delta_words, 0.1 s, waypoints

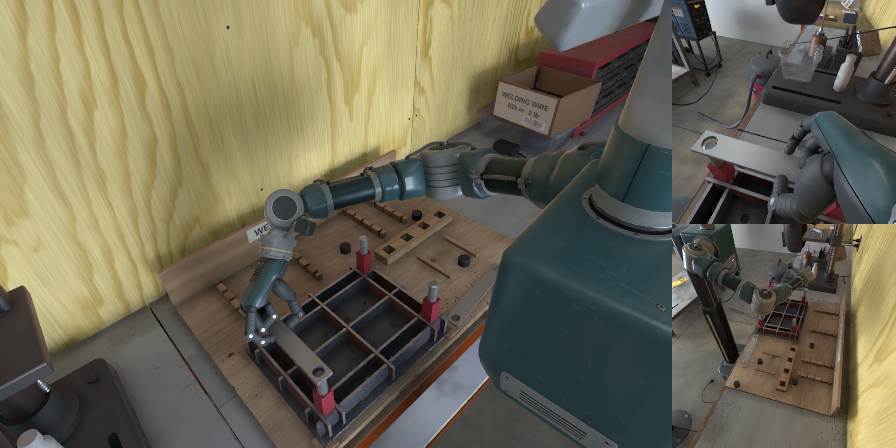R -130 588 438, 33 85 -41, -77 0 -63, 16, tips 15 25 107, 17 67 109, 7 45 63, -10 43 56, -22 42 51. Base. Camera 749, -4 62 79, 100 6 0

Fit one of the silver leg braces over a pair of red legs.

R right 1 down 26 near 1 tipaway 0 close 14t501510495i502488494m500500500r500500500l501500500 B500501500
